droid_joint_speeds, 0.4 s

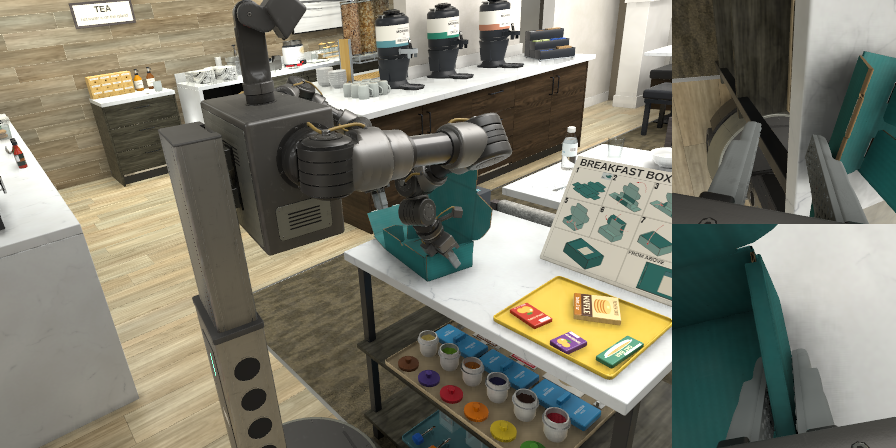R joints 87 1 -125 107 -69 -42 23, 501 -74 35, 52 -3 -85, -6 -100 0, 14. L joints 93 48 -126 94 -40 18 -46, 513 307 59, -2 -41 -91, -6 -91 41, 35. Torso joints 789. Base. Camera -284 -1034 719, 38 83 -41, 88 -46 -10

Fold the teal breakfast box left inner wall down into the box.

[0.00, 0.00, 0.00, 0.00, 0.00, 0.00, 0.00, 0.87, -0.09, -0.03, 0.00, -0.09, 0.05, 0.00, -0.05, 0.68, 0.000, 0.000, 0.000, 0.000]
